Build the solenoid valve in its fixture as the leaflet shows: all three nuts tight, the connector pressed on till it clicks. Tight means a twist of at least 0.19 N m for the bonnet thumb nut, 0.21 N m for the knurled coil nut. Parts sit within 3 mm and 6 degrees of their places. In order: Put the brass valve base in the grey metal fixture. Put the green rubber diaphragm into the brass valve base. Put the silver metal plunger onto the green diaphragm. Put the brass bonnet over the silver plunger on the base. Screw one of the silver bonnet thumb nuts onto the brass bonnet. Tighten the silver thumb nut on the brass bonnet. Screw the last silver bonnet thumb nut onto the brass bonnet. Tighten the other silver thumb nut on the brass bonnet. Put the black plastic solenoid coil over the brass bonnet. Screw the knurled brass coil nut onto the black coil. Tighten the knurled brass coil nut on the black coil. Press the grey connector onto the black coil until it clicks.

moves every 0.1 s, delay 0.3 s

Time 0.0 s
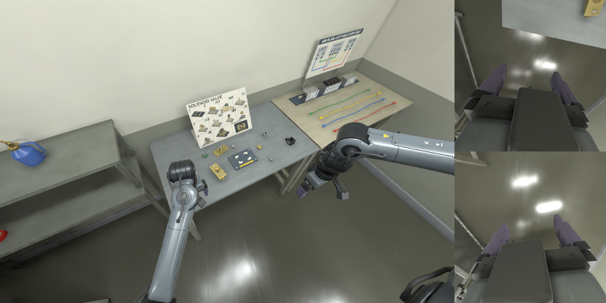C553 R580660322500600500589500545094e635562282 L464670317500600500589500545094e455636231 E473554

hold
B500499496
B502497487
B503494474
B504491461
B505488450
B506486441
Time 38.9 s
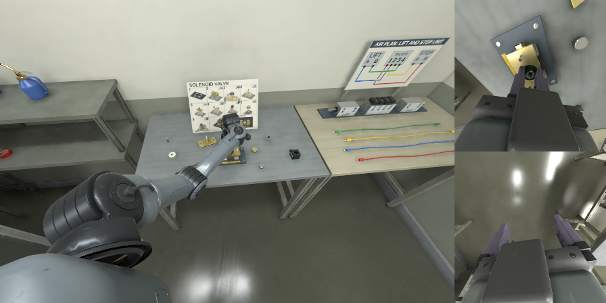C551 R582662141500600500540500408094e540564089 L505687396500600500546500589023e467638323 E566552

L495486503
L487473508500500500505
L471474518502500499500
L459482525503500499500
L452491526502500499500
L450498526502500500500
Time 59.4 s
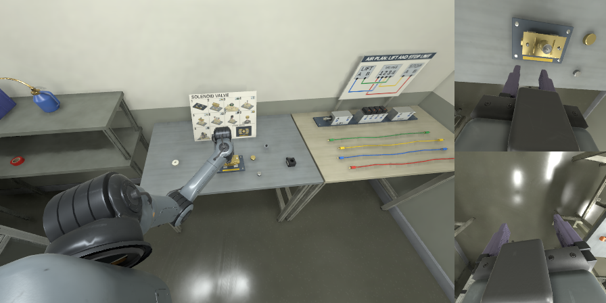C552 R585661144500600500541500409094e544563091 L497691384504599509600496497041e455650303 E566552

L493526486497524503500
L496523492498513502500
L498518496498504501500
L500509499
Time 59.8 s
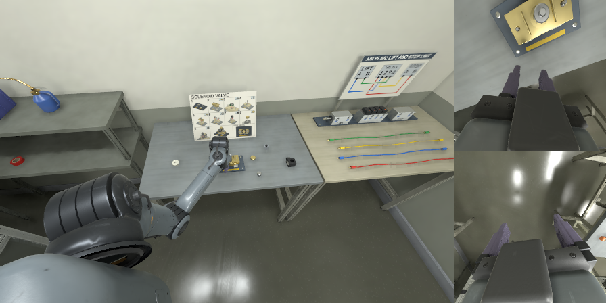C552 R585661144500600500541500409094e544563091 L493700376502600503585500447041e453653295 E566552

hold
L500500500
hold
B501500500
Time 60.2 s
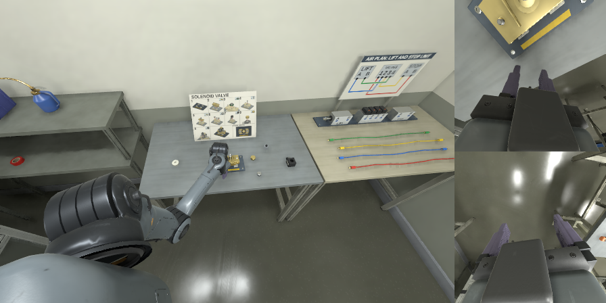C552 R585661144500600500541500409094e544563091 L491708373500600500577500437041e454653292 E566552

B507498500
B518494500
B531489500
B543486501
B551483501
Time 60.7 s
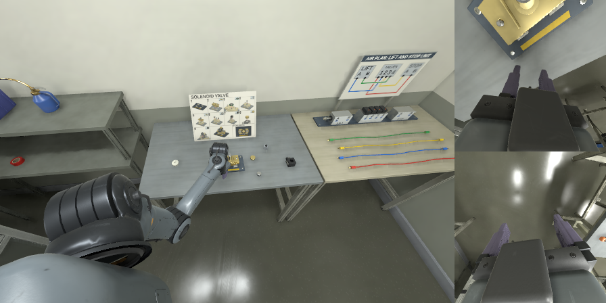C552 R587664144500600500541500409094e546565091 L493711374500600500578500437041e455655292 E566552

B555482501
B557481500
B555482500
B550483501
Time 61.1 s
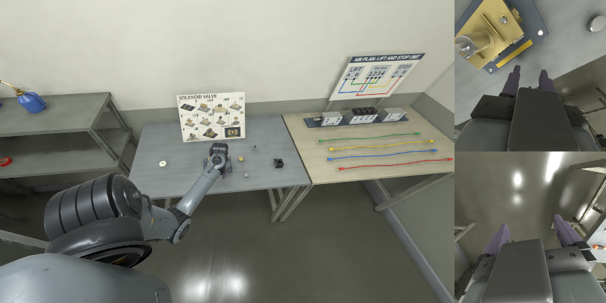C552 R583659142500600500540500408094e538561089 L491706372500600500577500436041e450651291 E566552

B542486501
B532489500
B519494500
B507498500
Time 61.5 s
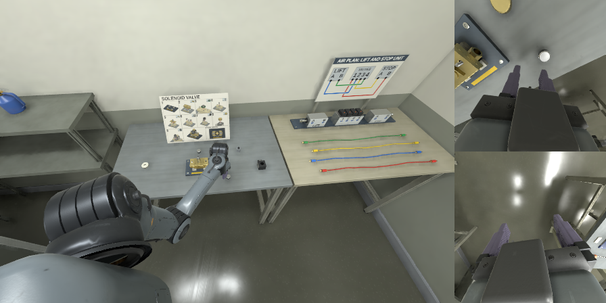C553 R589663143500600500542500409094e545565090 L493710372500600500578500438041e453655290 E566552

hold
hold
hold
hold
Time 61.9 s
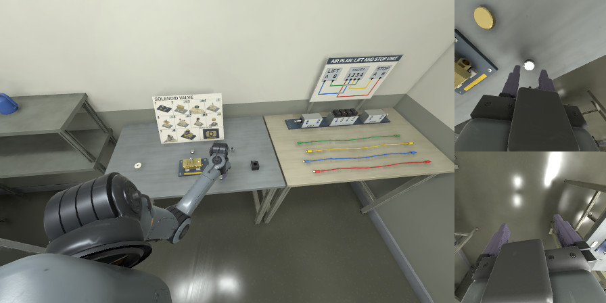C551 R582660145500600500540500408094e540562093 L491707376500600500577500436041e452652295 E566552

L500500500
hold
hold
L502511501
L503522503
